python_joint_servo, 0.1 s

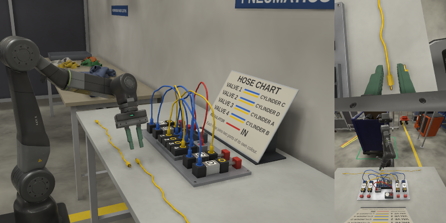R joints -15 7 101 -27 78 -64, 413 -67 84, 5 -44 -89, -100 5 -8, 24. Torso joints 282. Base. Camera 69 -1106 551, 39 87 -30, 92 -40 2
arm.servo_j([-0.262, 0.120, 1.766, -0.470, 1.354, -1.112])
arm.gripper.move(0.024)
torso.move(0.282)
base.move(0.000, 0.000, 0.000)

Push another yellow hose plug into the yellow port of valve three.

arm.servo_j([-0.440, 0.137, 1.836, -0.568, 1.435, -0.970])
